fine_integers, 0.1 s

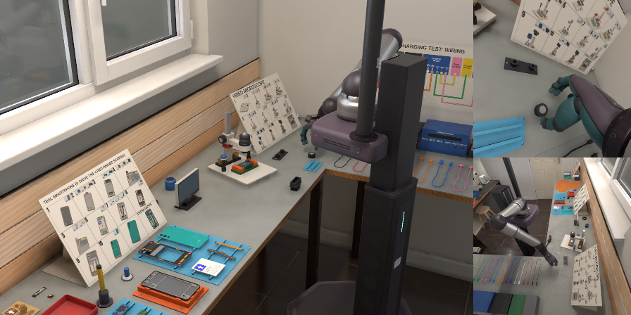R 433 -258 61, -2 -2 -100, 97 -26 -1, 60, tips 15 9 124, 24 84 125, 6 85 125, -10 40 66, -22 39 59. Base. Camera -903 1640 1053, 62 -66 -42, -73 -68 -1
43290,-25771,6096,24848,19088,-404,5987,1479,950,12388,2353,8393,12519,648,8479,12484,-1001,4030,6576,-2154,3870,5939,0,0,0

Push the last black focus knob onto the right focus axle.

42612,-26155,4479,24946,19061,-51,6018,1489,941,12380,2341,8467,12498,650,8475,12488,-1007,4037,6556,-2129,3864,5942,0,5,0
